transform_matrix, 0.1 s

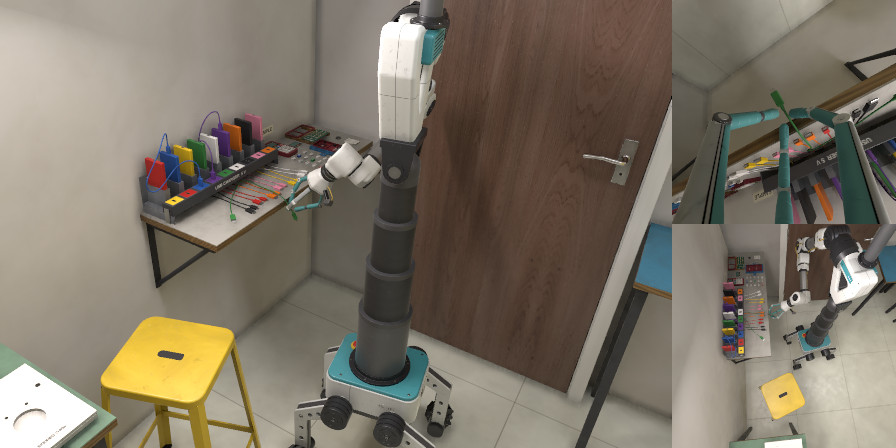R 381 -175 803, 63 -13 -76, 75 33 57, 18, tips 0 -16 199, 13 8 199, -14 8 199. Base. Camera -278 1327 1737, 27 -81 -52, -94 -34 4
matrix: -0.178 0.754 0.632 0.381 0.935 0.330 -0.131 -0.175 -0.308 0.568 -0.764 0.803; gripper: 0.018; thumb: 0.000 -0.016 0.199; index: 0.013 0.008 0.199; middle: -0.014 0.008 0.199
base: 0.000 0.000 0.000

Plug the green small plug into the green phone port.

matrix: -0.178 0.754 0.632 0.381 0.935 0.330 -0.130 -0.175 -0.307 0.568 -0.764 0.803; gripper: 0.019; index: 0.014 0.008 0.199; middle: -0.014 0.008 0.200
